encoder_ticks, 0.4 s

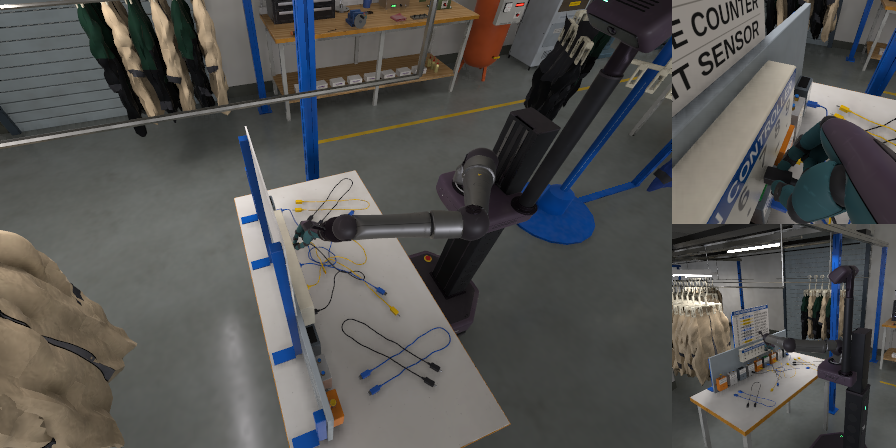R joints -47 82 -81 68 47 47 94, 754 23 207, 54 2 -84, 2 -100 -1, 0, tips 14 40 122, 16 63 125, 7 45 63, -10 43 56, -22 41 51. Torso joints 763. Base. Camera 863 678 1087, -23 -61 -76, -94 34 1
1517,2981,1125,2824,2581,2582,3118,0,14,40,122,16,63,125,7,45,63,-10,43,56,-22,41,51,763,0,0,2048

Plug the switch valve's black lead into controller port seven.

1519,2979,1126,2825,2581,2579,3112,0,14,37,122,15,66,125,7,45,63,-11,43,56,-22,41,51,764,0,0,2048
